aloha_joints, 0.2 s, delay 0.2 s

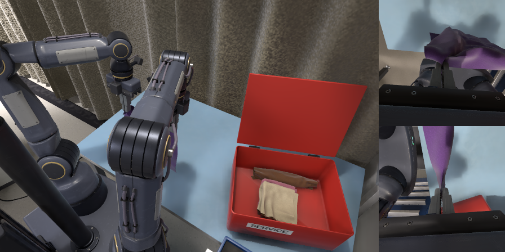R joints -61 22 -31 86 -3 92 -66, 357 -43 301, -12 -2 -99, 98 13 -13, 2. L joints -38 4 -11 99 -13 93 38, 321 148 302, -12 -2 -99, 14 -99 0, 2. Torso joints 515. Base. Camera -22 -437 868, 53 45 -72, 65 -76 0
[-0.671, 0.062, -0.193, 1.721, -0.224, 1.627, 0.658, 0.02, -1.072, 0.382, -0.544, 1.509, -0.053, 1.601, -1.146, 0.02, 0.515, 0.000, 0.000, 0.000]

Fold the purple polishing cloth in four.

[-0.687, 0.052, -0.177, 1.739, -0.215, 1.628, 0.691, 0.00, -1.082, 0.348, -0.544, 1.544, -0.068, 1.600, -1.138, 0.00, 0.515, 0.000, 0.000, 0.000]
